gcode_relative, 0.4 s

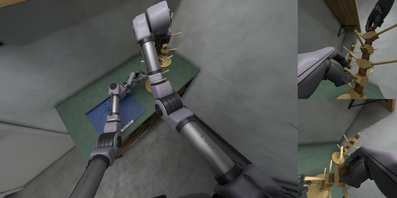R 704 -170 377, 1 0 -100, 87 -49 1, 24, tips 14 26 124, 22 66 125, 5 65 125, -12 43 56, -28 40 51. L 695 -79 170, 14 -94 -32, -82 8 -57, 15, tips 15 -31 124, 22 -62 125, 5 -61 125, -11 -40 66, -27 -38 59. Base. Camera 222 -13 753, 43 -9 -90, -21 -98 0

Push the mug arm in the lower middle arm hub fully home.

T1 G91 G1 X0.0 Y0.0 Z0.0 A0.0 B0.0 C0.0 S9.8
T2 G91 G1 X-0.1 Y-1.4 Z-0.6 A-0.2 B-0.1 C-0.6 S6.6
T2 M100 (thumb) 0.1 -3.3 0.0
T2 M100 (index) -0.4 4.7 0.1
T2 M100 (middle) 0.0 4.2 -0.2
